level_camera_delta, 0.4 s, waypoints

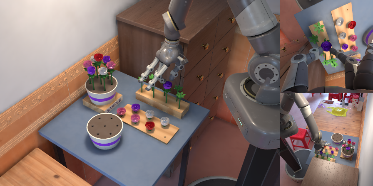R 124 853 1102, -3 100 -2, -85 -4 -52, 20, tips 0 -23 175, 30 124 158, 0 20 178, -30 124 158. Base. Camera 1827, 0 65 76, 100 0 0

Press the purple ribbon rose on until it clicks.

R500500500500500500494t500503499i500500500m500495499r500499500 B500500500
